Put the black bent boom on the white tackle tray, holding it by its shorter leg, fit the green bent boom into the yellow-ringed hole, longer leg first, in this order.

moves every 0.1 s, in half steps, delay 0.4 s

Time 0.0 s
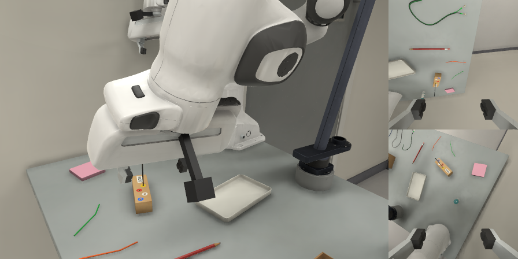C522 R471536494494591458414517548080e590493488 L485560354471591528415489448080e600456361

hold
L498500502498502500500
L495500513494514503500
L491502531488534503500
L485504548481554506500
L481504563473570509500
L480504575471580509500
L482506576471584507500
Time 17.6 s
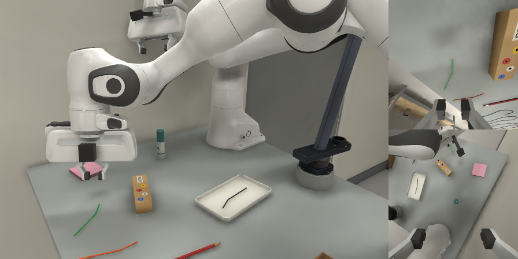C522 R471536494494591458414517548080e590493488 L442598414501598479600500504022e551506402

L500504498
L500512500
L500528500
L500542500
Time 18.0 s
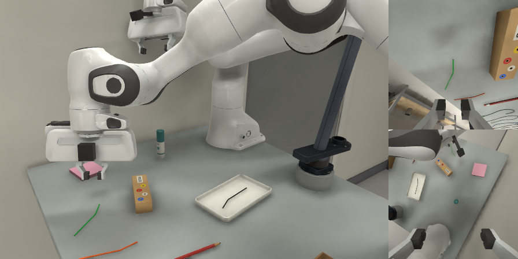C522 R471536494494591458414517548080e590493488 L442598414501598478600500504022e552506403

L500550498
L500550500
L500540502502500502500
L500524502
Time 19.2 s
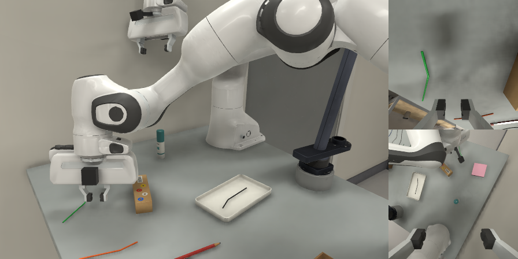C522 R471536494494591458414517548080e590493488 L442613414500598479600500504022e549514403

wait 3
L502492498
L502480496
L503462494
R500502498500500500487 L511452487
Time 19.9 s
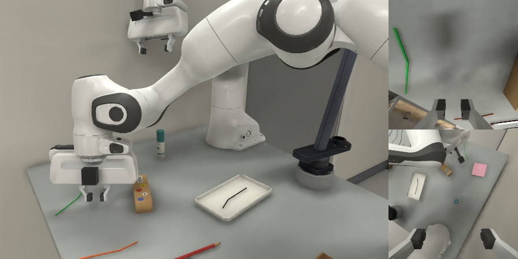C522 R471536494494591458414517548080e590493488 L442613414500598479600500504022e549514403

R499508492 L523444475
R498518480500500500476 L536442462
R496534464 L549444452e542424493
R492548449500498502487 L560450441
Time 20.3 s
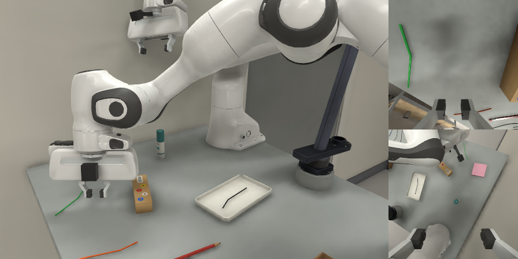C522 R471537494494591458414517548077e590493488 L443606412500598479600501504022e551507402

R487562435500496502500 L567456436
R482570430500496502486e485474508 L569456432
R480574428500494504500e470464499 L571456434
R474572426501492506495e453452491 L571454434
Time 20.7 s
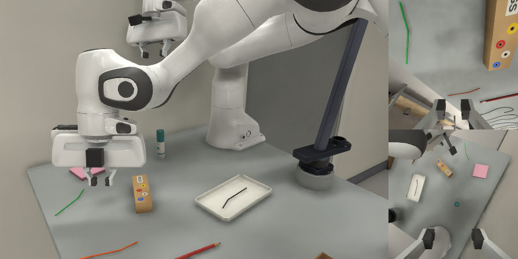C522 R470542488495591459414517548046e591492490 L451595404500598479600501504022e560490400

R468572429501492506500e434446481 L571456434
R464572432501490506500e416446471 L569456434
R460572434503488506500e401450465 L569454432
R456572434503488506500e391458460 L569454434
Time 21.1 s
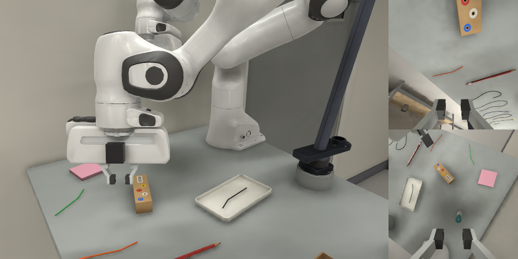C522 R465558472496591460411515544022e583483490 L467585389499598479600501504022e572474392

R451572435501486506500e383470459 L569456434
R449570437501484508500e386488452 L569458434
R443566440501484508500e403514440 L562462439
R439564440503482508500e423540426 L551466450
